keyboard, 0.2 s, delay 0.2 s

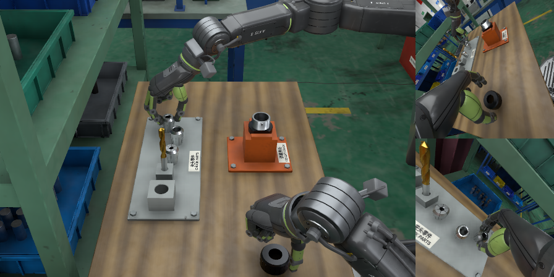R -95 608 858, 0 100 0, -99 0 -12, 25, tips 15 26 124, 24 66 125, 6 67 125, -10 41 58, -22 41 53. L 118 603 478, 0 100 0, 45 0 -89, 73, tips 15 -3 124, 24 -91 125, 6 -91 125, -10 -40 66, -21 -39 59. Base. Camera 655, 0 62 79, 100 0 0

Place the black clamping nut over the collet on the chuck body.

R> r9 w1 x15 ring -1 1 -1
